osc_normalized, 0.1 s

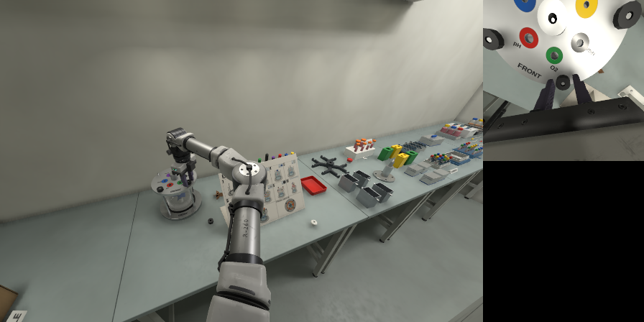R 876 7 201, -1 0 -100, 77 -64 0, 35. Base. Camera 253 -30 700, 78 -28 -56, -34 -94 0

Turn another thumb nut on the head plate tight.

[0.000, 0.000, 0.000, -0.001, 0.000, 0.329, 0.36, 0.000, 0.000, 0.000]
